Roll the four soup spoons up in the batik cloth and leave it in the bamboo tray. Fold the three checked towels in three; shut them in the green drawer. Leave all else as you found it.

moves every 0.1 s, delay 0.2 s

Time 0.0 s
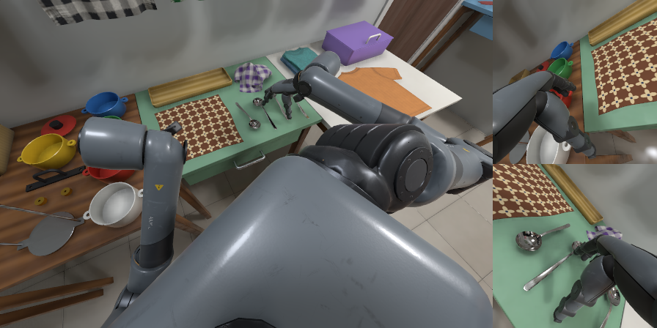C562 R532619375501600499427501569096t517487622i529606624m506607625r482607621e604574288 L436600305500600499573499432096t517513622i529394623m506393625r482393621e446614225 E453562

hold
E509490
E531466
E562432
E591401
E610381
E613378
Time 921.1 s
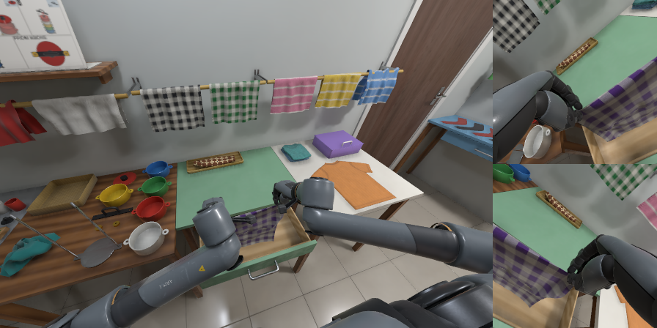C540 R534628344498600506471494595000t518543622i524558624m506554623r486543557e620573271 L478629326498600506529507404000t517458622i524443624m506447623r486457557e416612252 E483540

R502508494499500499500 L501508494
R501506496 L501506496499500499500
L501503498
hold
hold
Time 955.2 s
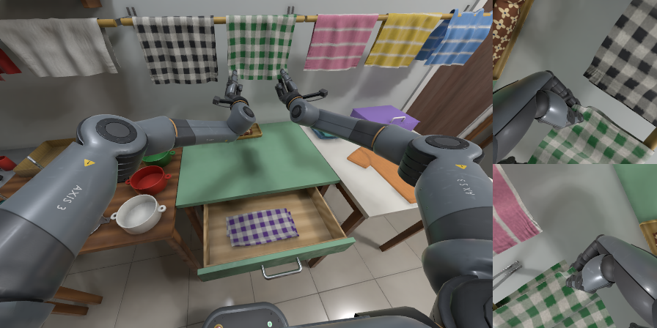C545 R541553432463434565510566574000t517537625i524551625m506550626r487540567e592556306 L488554421510433574537434435000t517462624i524449625m506451625r487460566e443547306 E494545

Rm500487492r500500497 Lr500500497
Rr500500497 Lr500500497
R501499497499500500500r500500497 L501499497499500500500r500500497
R501499494r500500497 L501499494r500500497
R502498490498500499500r500500497 L501498490498500500500e493489499
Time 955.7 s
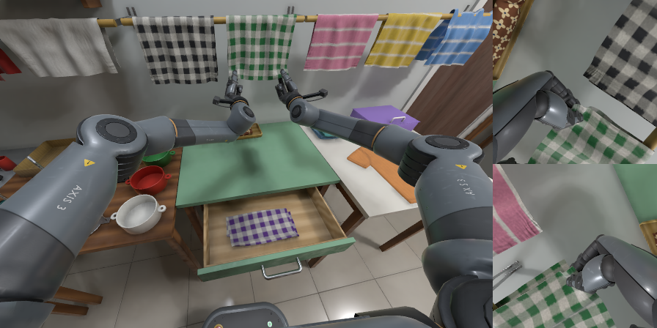C545 R541553432463434565510567574000t517539624i524551625m506546624r487540562e592556306 L489554421510434574537433435000t517461624i524449625m506453625r487460561e443547306 E494545

R503497488498500499500 L502497488497500499500r500499498
R503495486498500499500r500501498 L503497487497500499500r500499498
R502497486497500499500 L502498487497500499500
R502497487497500500500r500501499 L502497488497500500500r500499499
R502497488497500500500r500501499 L502497487498500500500
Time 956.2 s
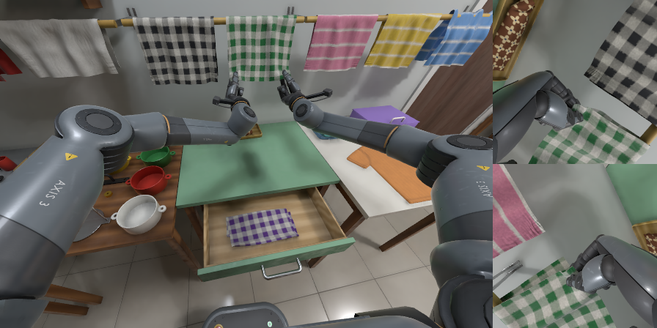C545 R542552426462437568511570571000t517539624i524551625m506546624r487541558e597553302 L490553416510437577536430438000t517461624i524449625m506453625r487459558e439542305 E494545

R502497488498500499500r500501499 L502498488498500499500r500499499
R502498489498500499500r500501499 L502498489498500499500
R501498492r500501499 L502498492498500500500
R501499495499500500500 L501499495
hold
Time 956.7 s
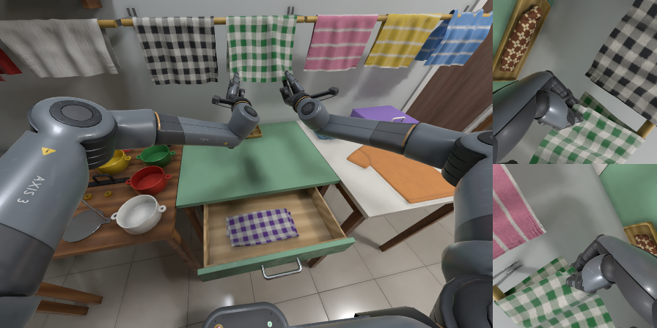C545 R544551420462441571512573567000t517539624i524551625m506546624r486542557e602549298 L491552409510441580535427442000t517461624i524449625m506453625r486457556e434539304 E494545

R500500499
hold
hold
hold
hold
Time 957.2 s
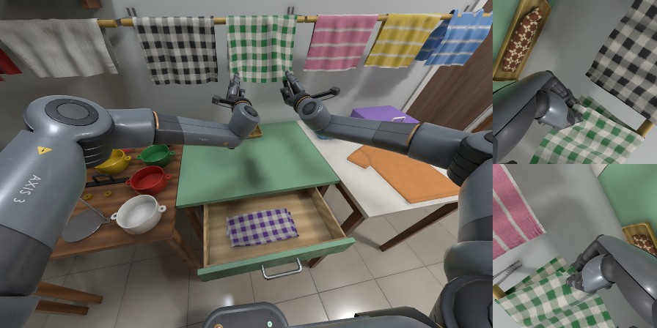C545 R544551419462441571512573567000t517539624i524551625m506546624r486543556e604548297 L491552409510441580536427442000t517461624i524449625m506453625r486457556e434538304 E494545

hold
hold
R500500500
hold
hold
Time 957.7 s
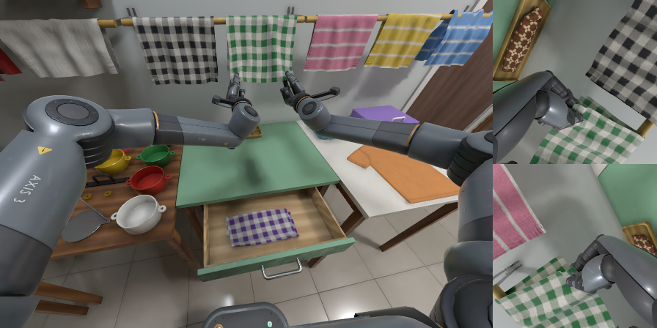C545 R544551419462441571512573567000t517539624i524551625m506546624r486543556e604548297 L491552409510441580536427442000t517461624i524449625m506453625r486457556e434538304 E494545

hold
hold
hold
hold
hold
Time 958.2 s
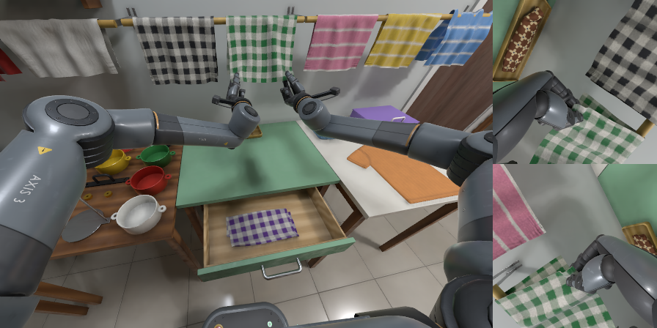C545 R544551419462441571512573567000t517539624i524551625m506546624r486543556e604548297 L491552409510441580536427442000t517461624i524449625m506453625r486457556e434538304 E494545

hold
hold
hold
hold
hold
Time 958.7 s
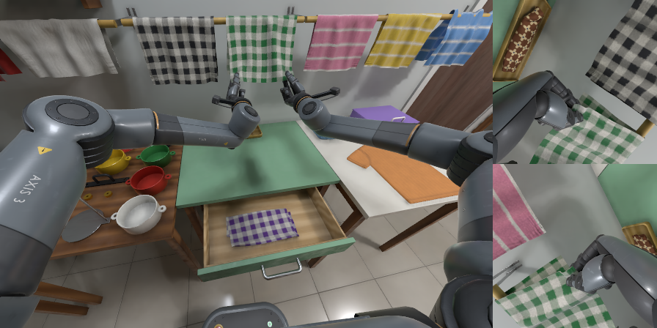C545 R544551419462441571512573567000t517539624i524551625m506546624r486543556e604548297 L491552409510441580536427442000t517461624i524449625m506453625r486457556e434538304 E494545

hold
hold
hold
hold
hold
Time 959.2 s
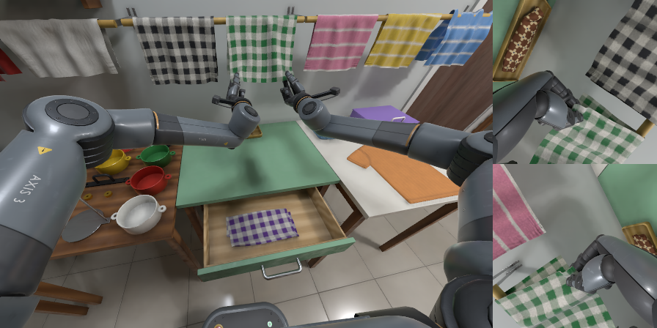C545 R544551419462441571512573567000t517539624i524551625m506546624r486543556e604548297 L491552409510441580536427442000t517461624i524449625m506453625r486457556e434538304 E494545

hold
hold
R500499500e502513499
Re502524498
R501499500e502528497
Re501527496
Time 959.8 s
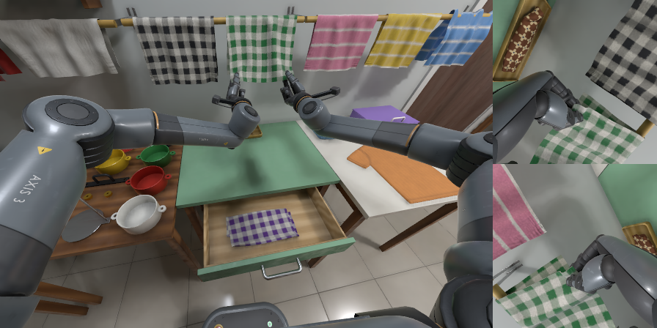C545 R544550419462441571512573567000t517539624i524551625m506546624r486543556e604549297 L491551409510441580536427442000t517461624i524449625m506453625r486457556e434538304 E494545

R501499499e499528497
Re498527496
R501499500e496529496
R501499500e494528497
R501499500501501500500e492527497
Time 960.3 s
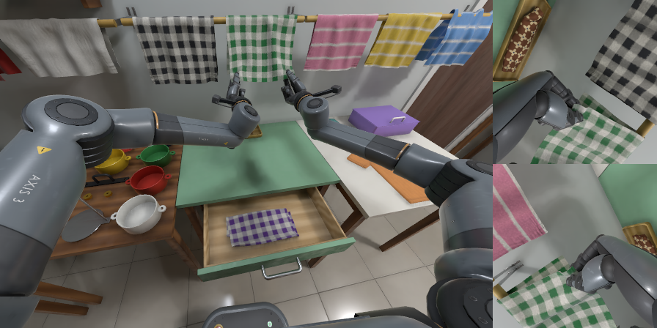C545 R543551419461442572512574566000t517539624i524551625m506546624r486543556e604564295 L491551409510441580536427442000t517461624i524449625m506453625r486457556e434538304 E494545

R501499499e491526497
R501499499e489526498
R502499500501500501500e488526497
Re486525498
R501499500e485524498
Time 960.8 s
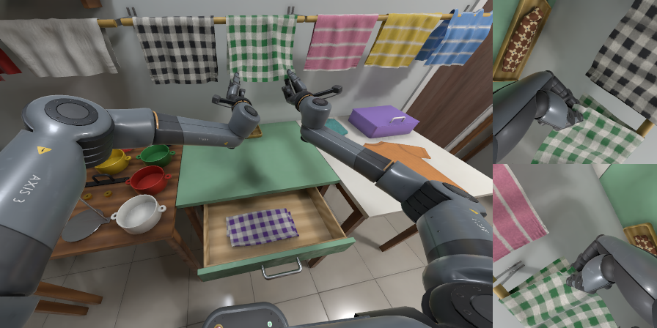C545 R544551419461442572512574566000t517539624i524551625m506546624r486543556e600578294 L491552409510441580536427442000t517461624i524449625m506453625r486457556e434538304 E494545

R502498496500501500500e492515496 L500498496499500499500
R502496490499501500500e504503494 L501496490498500499500
R503493483498500500500e516493491 L503494482497500500500
R505492477496500499500e523488488 L504492476497500500500
R505491474496500499500 L504491475496500499500
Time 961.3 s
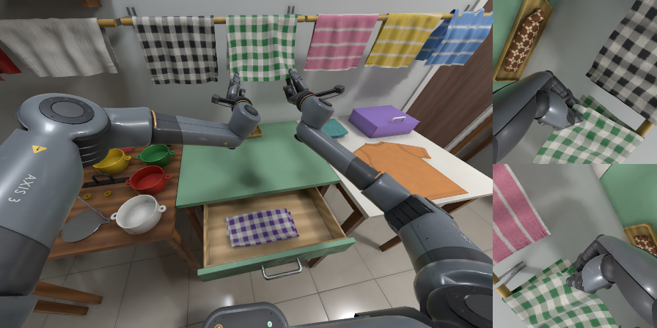C545 R544550417462442572512574566000t517539624i524551625m506546624r486543556e596587292 L491551407509442581535426443000t517461624i524449625m506453625r486457556e433537304 E494545

R505491474496500499500 L504491475496499499500
R505490475496500499500 L504490475496499499500e493486495
R505490475495500499500 L504490474496500499500e492486494
R505489475496500499500 L504489474496500499500e493487494
R504489475496499499500 L504489475496499499500
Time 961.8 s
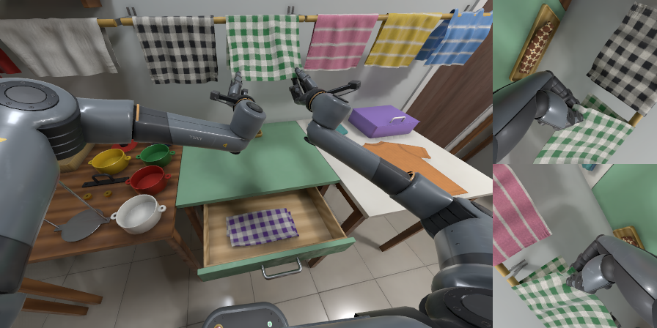C545 R547546404461448576513579560000t517539624i524551625m506546624r486543556e608579284 L493547394509449585534421449000t517461624i524449625m506453625r486457556e427530301 E494545

R504489475496499499500 L504489476496499499500
R505488475496500499500 L504489476496500499500
R505488476496500499500 L503488475496500499500
R504487476496500499500 L502487475496499499500
R504488476496500499500 L503487476497500499500
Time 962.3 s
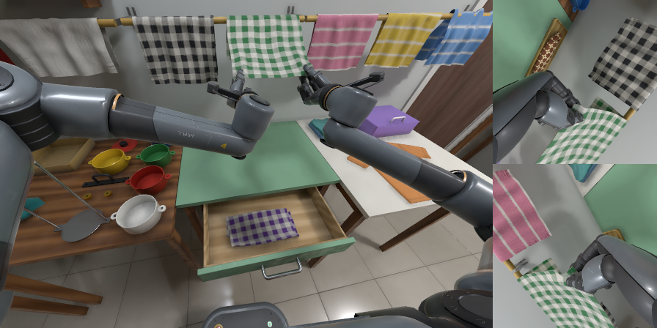C545 R550540391460455580514583554000t517539624i524551625m506546624r486543556e618567275 L496541380508455589533417455000t517461624i524449625m506453624r486457556e424524298 E494545

R505488477496500499500 L504487477497500499500
R505487477496500499500e509470477 L503487476496499499500
R505487477496500499500e508468474 L503487476496499499500
R505487476496500499500e505467472 L503486476496500499500
R505486476495500499500e503476474 L503485477495500499500
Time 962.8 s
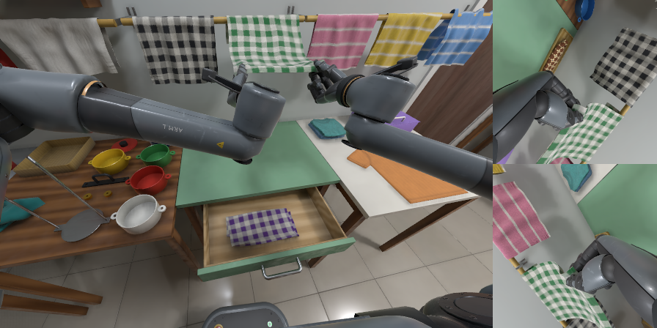C545 R553533378460461583515587548000t517539624i524550625m506546624r486543556e625551264 L497534367507462592532413461000t517461624i524450625m506453624r486457556e421519295 E494545

R504486477495500498500e503494482 L503486477495499499500
R505485478495500498500 L503486477494499499500
R507484478494501499500 L503485477494500499500
R506484477494501499500 L503486477494500499500
R505485479494500498500 L502486478494499499500
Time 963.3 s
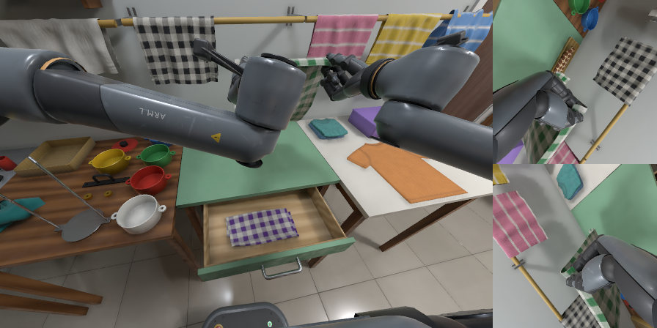C545 R555526365459470586517590540000t517539624i524550625m506546624r486543556e627545253 L499527354507470595530410470000t516461624i524450625m506453624r486457556e421514293 E494545

R504486481495500498500 L502486481495499499500
R504489486496500499500 L502489485496500499500
R503492490 L501493490497500499500
R502495495499501500500 L500496495
hold
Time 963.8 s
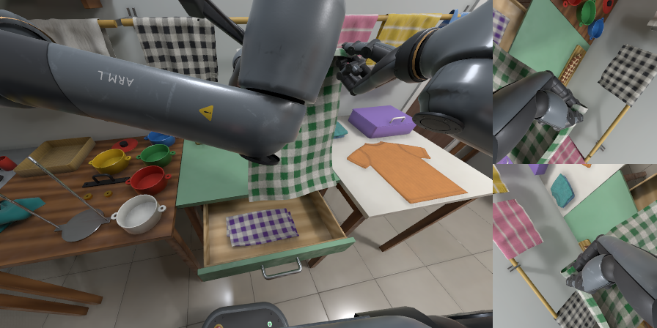C545 R556520354458480589519593530000t517539624i524550625m506546624r486543556e627549252 L501520343507480598529407479000t516461624i524450625m506453624r486457556e422509290 E494545

hold
R502499501500500500500
hold
hold
hold
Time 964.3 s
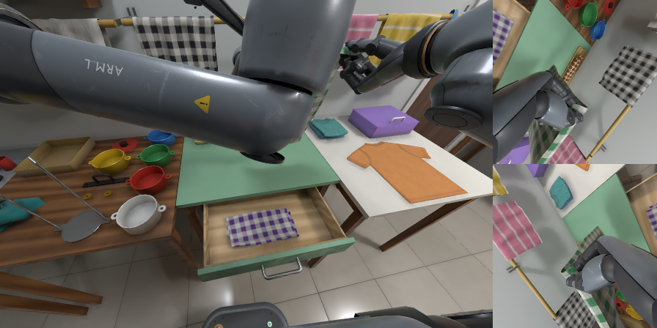C545 R556519353458481589519594529000t517539624i524550625m506546624r486543556e627549252 L501519342506481598529406480000t516461624i524450625m506453624r486457556e422509290 E494545

hold
hold
hold
hold
hold
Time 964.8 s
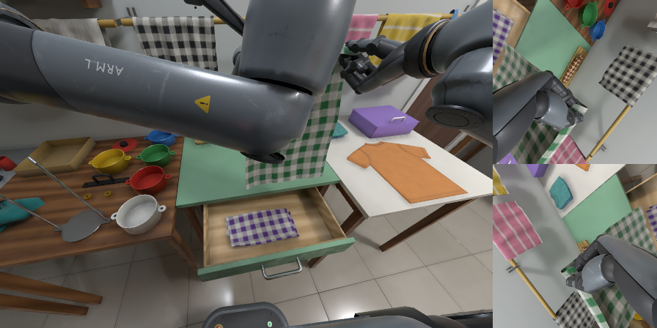C545 R557519353458481589519594529000t517539624i524550625m506546624r486543556e627549252 L501519342506481598529406480000t516461624i524450625m506453624r486457556e422509290 E494545

hold
hold
hold
hold
hold
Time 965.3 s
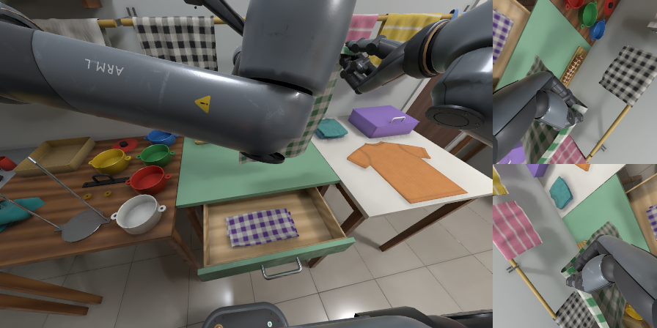C545 R557519353458481589519594529000t517539624i524550625m506546624r486543556e627549252 L501519342506481598529406480000t516461624i524450625m506453624r486457556e422509290 E494545

hold
hold
hold
hold
hold
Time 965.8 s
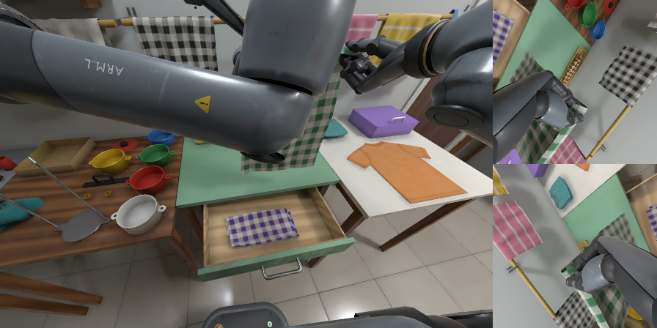C545 R557519353458481589519594529000t517539624i524550625m506546624r486543556e627549252 L501519342506481598529406480000t516461624i524450625m506453624r486457556e422509290 E494545

hold
hold
hold
hold
hold
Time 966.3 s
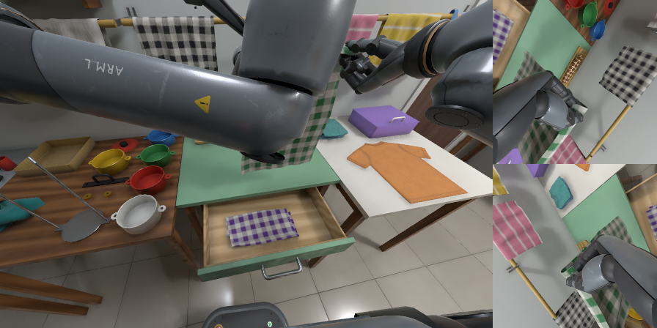C545 R557519353458481589519594529000t517539624i524550625m506546624r486543556e627549252 L501519342506481598529406480000t516461624i524450625m506453624r486457556e422509290 E494545

hold
hold
hold
hold
hold
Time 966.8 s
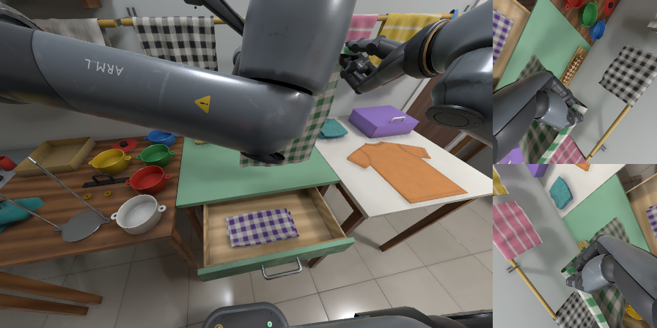C545 R557519353458481589519594529000t517539624i524550625m506546624r486543556e627549252 L501519342506481598529406480000t516461624i524450625m506453624r486457556e422509290 E494545

hold
hold
Re499510508
Re497520517 Le500498498
R502498501e495525522
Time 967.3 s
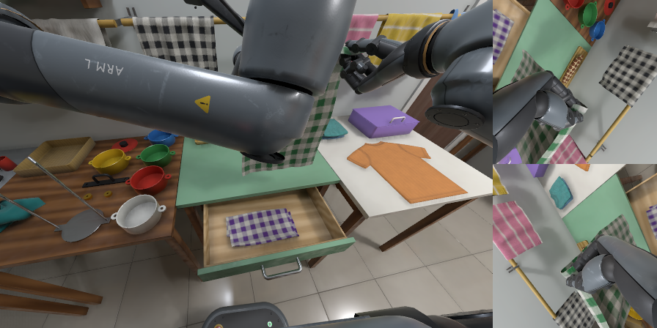C545 R557519353458481589519594529000t517539624i524550625m506546624r486543556e627549252 L501519342506481598529406480000t516461624i524450625m506453624r486457556e422509290 E494545

Re492526525
Re490528526
Re488528526
R501499502501501501500e485528526
R502498502e481529528 L499500500
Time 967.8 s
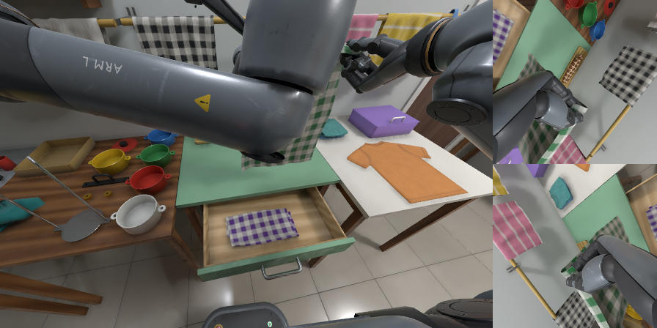C545 R557518352458482589520594529000t517539624i524550625m506546624r486543556e624561263 L501519342506481598529406480000t516461624i524450625m506453624r486457556e422508289 E494545

Re478529529
Re475527529
R500500504e480517521 L498501504
R498502509499501500500e493503509 L497503509499500499500
R495504515498501500500 L496506516498500499500
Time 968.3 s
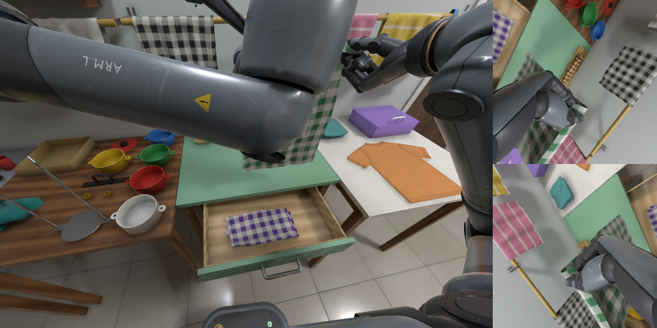C545 R557519353458481589519594529000t517539624i524550625m506546624r486543556e614576277 L501519342506481598529406480000t516461624i524450625m506453624r486457556e422508289 E494545

R492507522497500500500 L495509523497499499500
R490510527497500500500 L495511529496499499500
R490510530497500500500 L495512531496500500500
R490509530497500500500e493494513 L495511530497501500500
R490509529498500499500e492495513 L494509529498501499500
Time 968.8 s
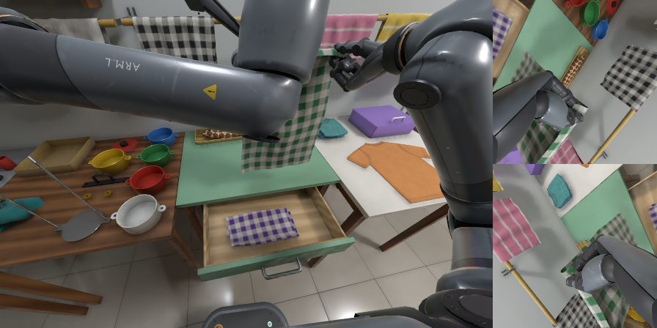C545 R554522362458485590520595525000t517539624i524550625m506546623r486543556e612575282 L499522351505485599528405484000t516461624i524450625m506453624r486457556e421511291 E494545

R490508528499500499500e491496513 L494509529498500499500
R491508529498500500500e490497513 L494510529
R492508529e489498513 L494509529499501500500
R492509529499500500500 L493509529498501500500
R491509529498499500500 L493508529498500500500
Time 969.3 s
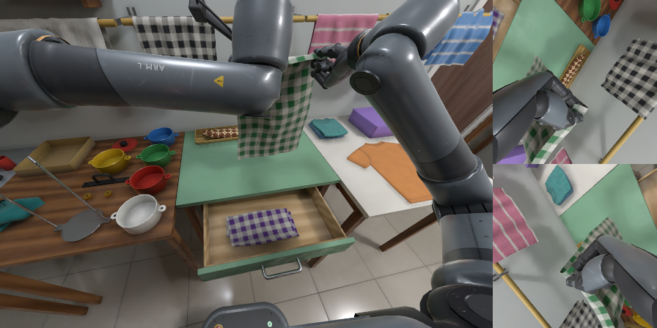C545 R549528378459490590521596520000t517539624i524550625m506545623r486543556e608572289 L497528367505490599527404489000t516461624i524450625m506453624r486457556e421516293 E494545

R492508529 L493507529
R492507529499500499500 L493508529498500499500
R492507529499500499500 L493508529
R492507529498500500500 L492507528498501500500
R493507529e482497515 L492507528
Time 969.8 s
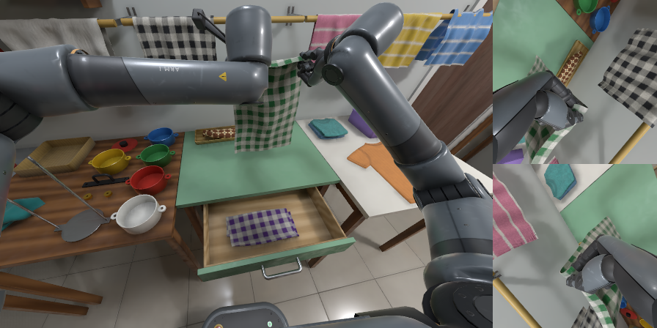C545 R545532394458493590521596518000t517539624i524550625m506545623r486543556e601570296 L493533384505493600526404492000t516461624i524450625m506453624r486457556e422520296 E494545

R493506529499500500500e482497514 L492506529499500500500
R493506529498500500500e482494514 L492506529498500499500
R493506528 L492505528
R493505526499500500500 L492505525499500500500
R495504522499500499500 L493504520499500500500
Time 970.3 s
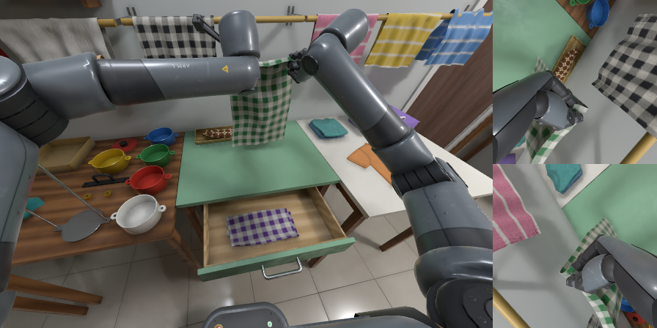C545 R541536410458496591522597514000t517539624i524550625m506545623r486543556e592567303 L489537400505496600525403495000t516461624i524450625m506453624r486457556e426524299 E494545

R496502515 L495502514
R498501509 L497500509e504497500
Le503497500
hold
hold
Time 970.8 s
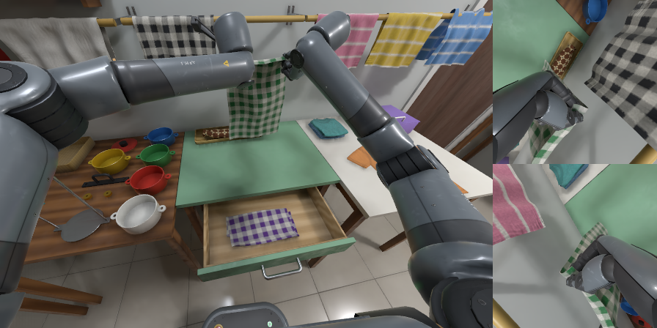C545 R539538420458498591522597513000t517539624i524550625m506545623r486543556e586564308 L485539410506498600525403497000t516461624i524450625m506453624r486457556e430525300 E494545

hold
hold
hold
hold
R500500500499500500500
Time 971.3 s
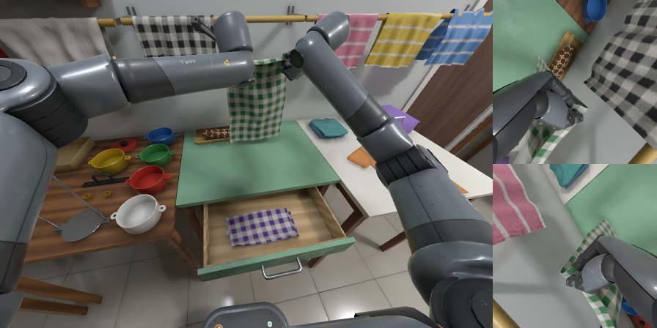C545 R539538421458497591522597513000t517539624i524550625m506545623r486543556e586564308 L485539410506498600525403496000t516461624i524450625m506453624r486457556e430525300 E494545

hold
hold
hold
R500499499
hold
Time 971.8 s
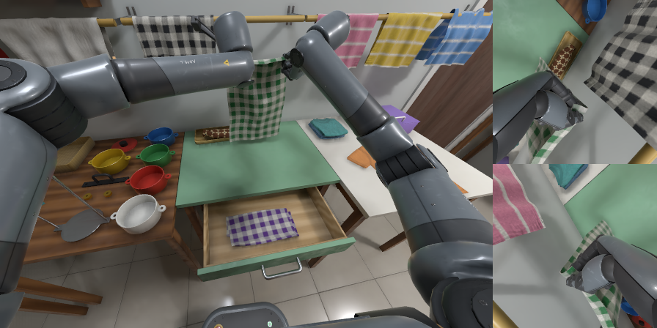C545 R539538421458498591522597512000t517539624i524550625m506545623r486543556e586564308 L485539410506498600525403496000t516461624i524450625m506453624r486457556e430525300 E494545

L500500500
hold
hold
hold
hold
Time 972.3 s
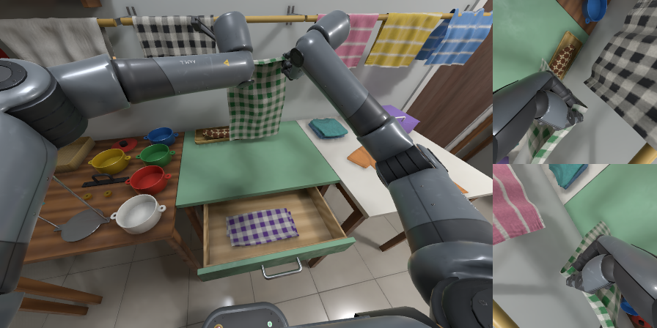C545 R539538421458498591522597512000t517539624i524550625m506545623r486543556e586564308 L485539410506498600525403496000t516461624i524450625m506453624r486457556e430525301 E494545

hold
hold
hold
hold
hold
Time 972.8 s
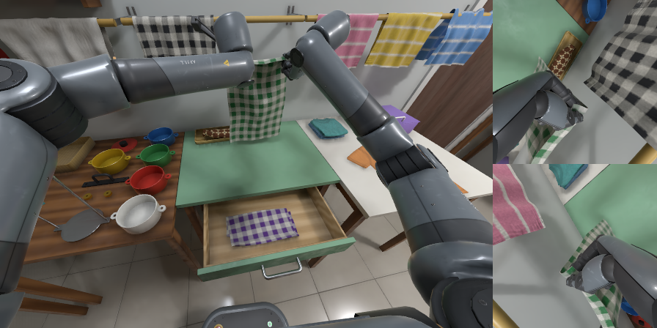C545 R539538421458498591522597512000t517539624i524550625m506545623r486543556e586564308 L485539410506498600525403496000t516461624i524450625m506453624r486457556e430525301 E494545

hold
hold
hold
hold
hold
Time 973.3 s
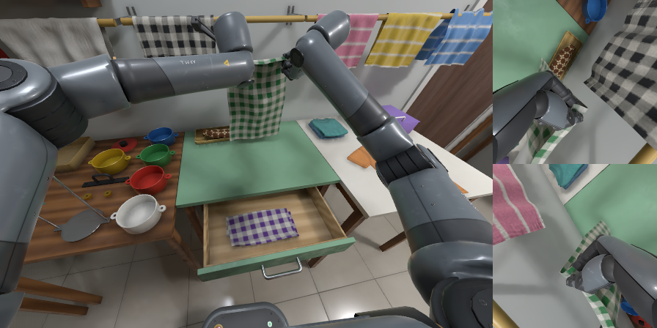C545 R539538421458498591522597512000t517539624i524550625m506545623r486543556e586564308 L485539410506498600525403496000t516461624i524450625m506453624r486457556e430525301 E494545

hold
hold
hold
hold
hold
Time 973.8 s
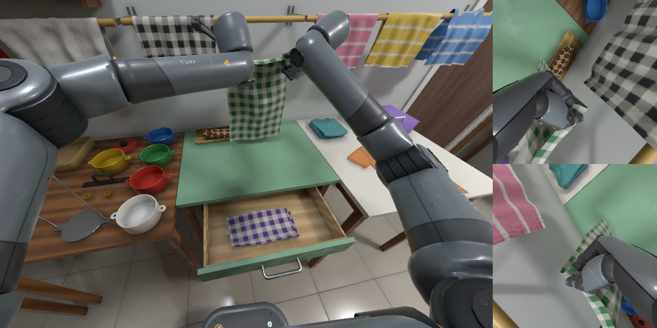C545 R539538421458498591522597512000t517539624i524550625m506545623r486543556e586564308 L485539410506498600525403496000t516461624i524450625m506453624r486457556e430525301 E494545

R499503502 L500503502499500500500
R498506505e501497500 L499506505
R498511507499500500500e503495499 L499511507
R499515507e502499499 L499515507499500500500
R499517503499500500500 L500517502
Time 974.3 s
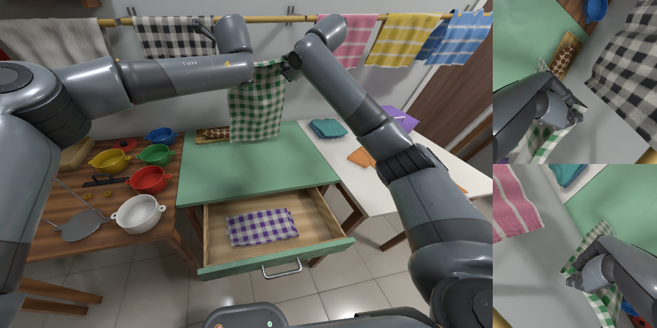C545 R539540422458498591522597512000t517539624i524550625m506545623r486543556e586563308 L485541412505499600525403497000t516461624i524450625m506453624r486457556e431526301 E494545

R500516497498500500500 L500516497498500500500
R502513491498500499500 L501514491498500499500
R503511487498500499500 L502511487498500499500
R503510485 L503510485
R504510484499500500500 L503510485499500500500
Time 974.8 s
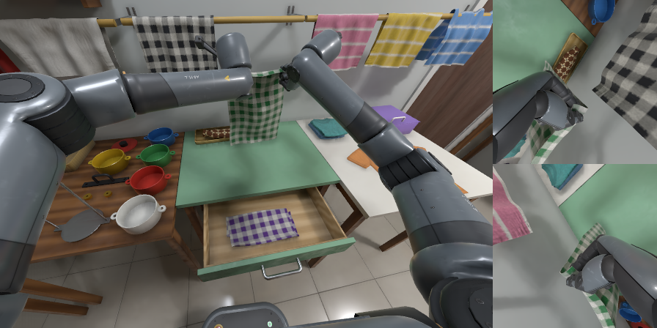C545 R539549421458501591523597509000t517539624i524550625m506545623r486543556e588565306 L485550410506501600524403500000t516461624i524450625m506453624r486457556e430529302 E494545

R503511485498500500500 L503512485498500500500
R503511486 L502512486
R502511486 L502511486499500500500
R503511486499500500500 L502511486499500500500
R503510486498500499500 L503511486498500499500
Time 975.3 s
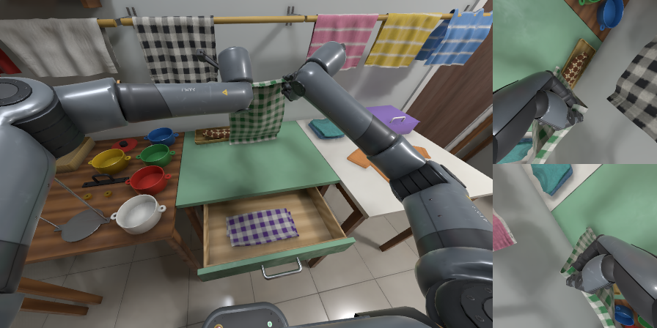C545 R540555413458503591523597507000t517539624i524550625m506545623r486543556e594570302 L487556403506504600524403502000t516461624i524450625m506453624r486457556e426530301 E494545

R503511486 L503511486
R502510487 L503510487499500500500
R502509488499499500500 L502509488
R502507491 L502507491499500500500
R501504494499500500500 L501505494
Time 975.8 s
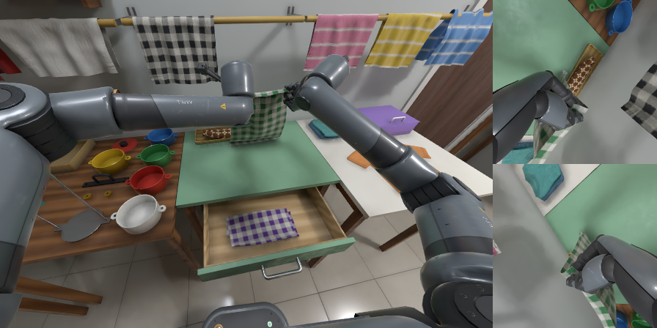C545 R542561406458505591524597505000t517539624i524550625m506545623r486543556e599573296 L488561395506506600524403504000t516461624i524450625m506453624r486457556e423532300 E494545

R500502497
hold
hold
hold
hold
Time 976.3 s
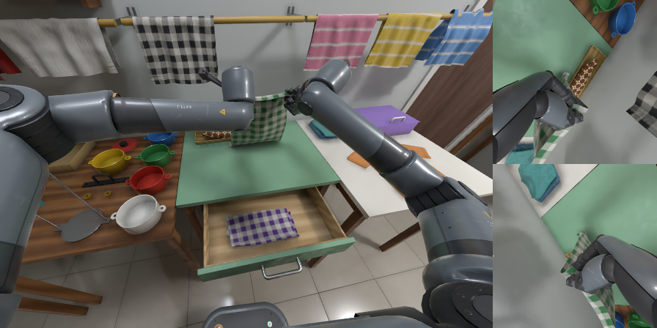C545 R542563403458506591524597504000t517539624i524550625m506545623r486543556e601574294 L489563393506506600524403505000t516461624i524450625m506453624r486457556e422532300 E494545

hold
hold
hold
hold
hold
